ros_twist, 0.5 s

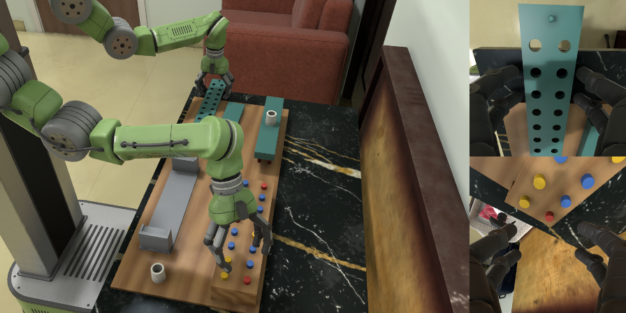R 620 -303 862, 28 -33 -90, 77 64 0, 70, tips 18 -43 146, 18 43 147, -18 43 147, -18 -43 147. L 400 432 733, 0 0 -100, 100 -1 0, 67, tips 18 41 146, 18 -42 146, -18 -42 146, -18 42 146. Base. Camera 668 -792 1597, -11 72 -69, 98 18 4

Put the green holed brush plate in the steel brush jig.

right_twist: {linear: {x: 0.000, y: 0.000, z: 0.000}, angular: {x: 0.00, y: 0.00, z: 0.00}}
right_gripper: {position: 0.071}
right_thumb: {thumb_x: 0.000, thumb_y: 0.000, thumb_z: 0.000}
right_index: {index_x: 0.000, index_y: 0.000, index_z: 0.000}
right_middle: {middle_x: 0.000, middle_y: 0.000, middle_z: 0.000}
right_ring: {ring_x: 0.000, ring_y: 0.000, ring_z: 0.000}
left_twist: {linear: {x: -0.001, y: -0.001, z: -0.001}, angular: {x: 0.00, y: 0.00, z: 0.00}}
left_gripper: {position: 0.051}
left_thumb: {thumb_x: 0.000, thumb_y: -0.022, thumb_z: 0.000}
left_index: {index_x: 0.000, index_y: 0.021, index_z: 0.000}
left_middle: {middle_x: 0.000, middle_y: 0.021, middle_z: 0.000}
left_ring: {ring_x: 0.000, ring_y: -0.023, ring_z: 0.000}
cmd_vel: {linear: {x: 0.000, y: 0.000}, angular: {z: 0.000}}
